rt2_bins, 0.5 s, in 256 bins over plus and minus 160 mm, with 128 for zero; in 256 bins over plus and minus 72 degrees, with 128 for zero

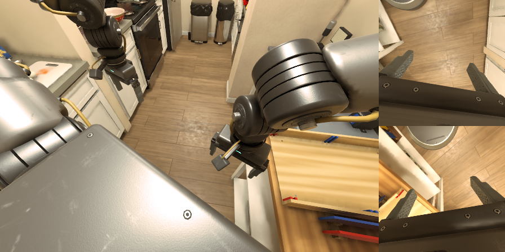R 319 36 1052, -1 0 -100, 0 100 0, 110. L 339 477 1078, -1 0 -100, 0 100 0, 110. Base. Head 35 54. Camera 117 43 1449, 48 34 -81, 57 -82 0

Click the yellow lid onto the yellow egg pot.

0 128 127 128 128 128 128 0 128 127 128 128 128 128 0 127 128 115 128 128
